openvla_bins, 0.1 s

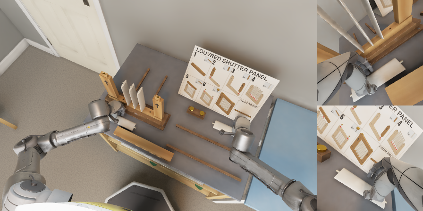R 390 120 1096, 5 38 92, 45 -83 32, 42, tips 14 22 134, 25 79 135, 6 80 135, -11 43 72. L -221 65 1157, -8 58 81, -43 71 -55, 40, tips 14 -22 134, 26 -80 136, 7 -77 135, -10 -44 71. Base. Camera 1100, -2 -42 -91

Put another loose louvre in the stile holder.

128 128 128 128 128 128 102 128 128 128 128 128 128 128 128 128 128 128 128 127 130 127 128 128 128 103 128 128 128 128 128 128 128 128 128 128 128 128 128 128 128
